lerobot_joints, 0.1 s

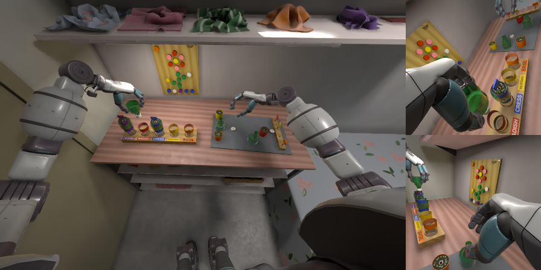R joints 29 47 -14 95 95 -57 -19, 673 -287 209, -1 57 -82, 84 45 31, 37, tips 21 29 153, 33 86 154, 9 86 154. L joints 50 40 -24 92 72 -82 -32, 729 274 262, 3 -1 -100, -55 83 -3, 57, tips 22 -19 153, 34 -96 154, 10 -96 154. Torso joints 554. Base. Head -8 53. Camera 122 -11 745, 60 -9 -80, -15 -99 0
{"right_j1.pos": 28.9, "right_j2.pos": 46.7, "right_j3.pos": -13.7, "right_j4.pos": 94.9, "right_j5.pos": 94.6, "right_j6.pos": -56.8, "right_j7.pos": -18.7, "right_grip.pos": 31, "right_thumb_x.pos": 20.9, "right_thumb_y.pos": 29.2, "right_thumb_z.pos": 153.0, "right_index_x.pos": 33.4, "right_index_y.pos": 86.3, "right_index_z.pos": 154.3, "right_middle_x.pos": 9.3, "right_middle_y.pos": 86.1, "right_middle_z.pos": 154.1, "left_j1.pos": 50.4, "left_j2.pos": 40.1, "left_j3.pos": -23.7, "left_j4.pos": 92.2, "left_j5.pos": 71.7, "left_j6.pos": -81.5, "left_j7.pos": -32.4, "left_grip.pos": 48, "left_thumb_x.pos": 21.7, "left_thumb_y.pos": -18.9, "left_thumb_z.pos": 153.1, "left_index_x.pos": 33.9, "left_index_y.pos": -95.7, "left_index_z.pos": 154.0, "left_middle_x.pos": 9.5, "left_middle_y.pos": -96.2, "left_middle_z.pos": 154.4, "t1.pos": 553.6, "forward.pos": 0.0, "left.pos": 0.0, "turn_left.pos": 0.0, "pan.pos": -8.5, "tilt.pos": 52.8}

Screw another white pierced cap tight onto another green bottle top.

{"right_j1.pos": 35.0, "right_j2.pos": 45.5, "right_j3.pos": -21.4, "right_j4.pos": 89.1, "right_j5.pos": 88.8, "right_j6.pos": -63.6, "right_j7.pos": -38.5, "right_grip.pos": 31, "right_thumb_x.pos": 21.0, "right_thumb_y.pos": 29.0, "right_thumb_z.pos": 153.1, "right_index_x.pos": 33.3, "right_index_y.pos": 86.4, "right_index_z.pos": 154.3, "right_middle_x.pos": 9.3, "right_middle_y.pos": 86.3, "right_middle_z.pos": 154.2, "left_j1.pos": 48.4, "left_j2.pos": 39.5, "left_j3.pos": -24.6, "left_j4.pos": 89.4, "left_j5.pos": 69.3, "left_j6.pos": -79.1, "left_j7.pos": -32.1, "left_grip.pos": 35, "left_thumb_x.pos": 23.7, "left_thumb_y.pos": -38.9, "left_thumb_z.pos": 150.0, "left_index_x.pos": 32.5, "left_index_y.pos": -85.5, "left_index_z.pos": 152.4, "left_middle_x.pos": 8.8, "left_middle_y.pos": -87.6, "left_middle_z.pos": 153.0, "t1.pos": 553.4, "forward.pos": 0.1, "left.pos": 0.0, "turn_left.pos": 0.0, "pan.pos": -8.4, "tilt.pos": 52.8}
